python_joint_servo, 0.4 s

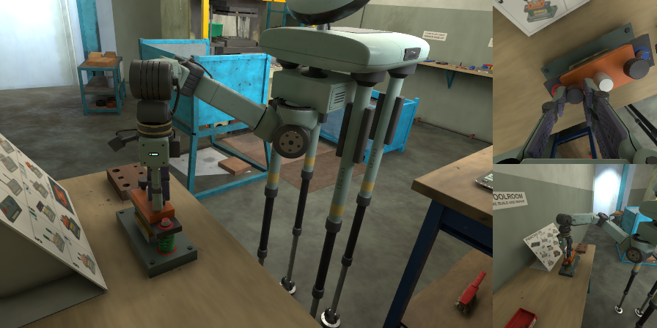R joints 55 114 -76 101 -64 98 87, 693 4 143, 0 0 -100, -60 -80 0, 25. Torso joints 614. Base. Camera 1000 522 523, -67 -60 -44, -69 72 7
arm.servo_j([0.961, 1.982, -1.333, 1.758, -1.125, 1.709, 1.517])
arm.gripper.move(0.025)
torso.move(0.614)
base.move(0.000, 0.000, 0.000)

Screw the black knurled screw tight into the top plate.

arm.servo_j([0.968, 1.994, -1.341, 1.763, -1.110, 1.691, 2.476])
arm.gripper.move(0.020)
